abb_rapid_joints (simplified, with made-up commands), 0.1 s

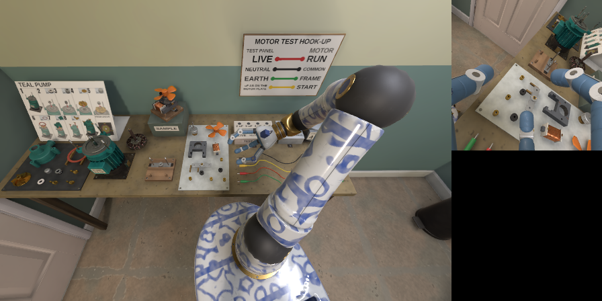R joints 68 29 27 121 39 80 -55, 362 -52 1025, 12 90 -41, 99 -14 -1, 67, tips 0 -49 147, 33 19 147, -33 19 147. Torso joints 534. Camera 9 124 1550, 56 -21 -80, -36 -93 0
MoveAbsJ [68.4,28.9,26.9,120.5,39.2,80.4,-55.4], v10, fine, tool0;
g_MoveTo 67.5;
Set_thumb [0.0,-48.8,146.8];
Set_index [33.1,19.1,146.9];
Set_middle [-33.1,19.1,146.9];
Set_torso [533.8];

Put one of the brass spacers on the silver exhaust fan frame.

MoveAbsJ [58.9,20.7,25.8,125.3,31.4,64.5,-61.5], v400, fine, tool0;
g_MoveTo 46.0;
Set_thumb [0.0,-36.8,146.8];
Set_index [22.1,13.1,146.9];
Set_middle [-22.1,13.1,146.9];
